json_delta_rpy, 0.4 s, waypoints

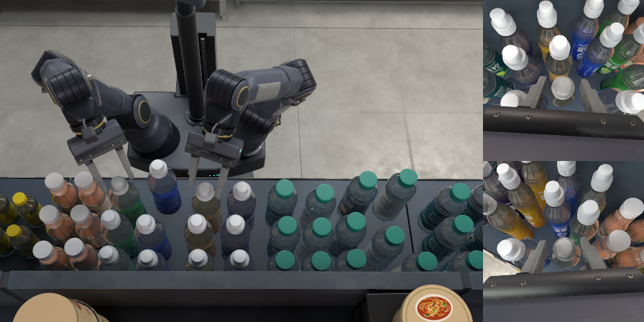R 444 -129 1492, 56 33 -76, 50 -87 0, 52. L 457 65 1492, 60 -22 -77, -34 -94 0, 52. Base. Camera 915 130 2553, -44 1 -90, 0 100 1

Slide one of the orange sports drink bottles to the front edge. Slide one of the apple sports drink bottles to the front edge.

{"right": {"position": {"x": 0.2, "y": -0.5, "z": 0.9}, "rotation": {"roll": -0.5, "pitch": 0.1, "yaw": 0.3}, "grip": 0.11}, "left": {"position": {"x": -0.2, "y": 0.2, "z": -0.4}, "grip": 0.09}, "base": {"forward": -0.1, "left": -0.1, "turn_left": 0.0}}
